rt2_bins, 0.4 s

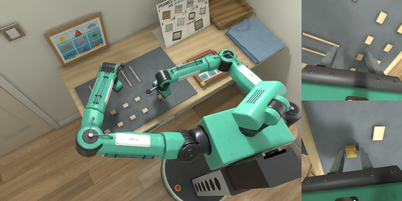R 447 223 38, 0 0 -100, 91 41 0, 37. L 511 483 129, 0 -1 -100, -89 -45 1, 70. Base. Camera -68 481 1188, 39 -15 -91, -29 -96 3

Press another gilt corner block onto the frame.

0 128 128 128 128 128 128 215 128 128 128 128 128 128 94 128 128 128
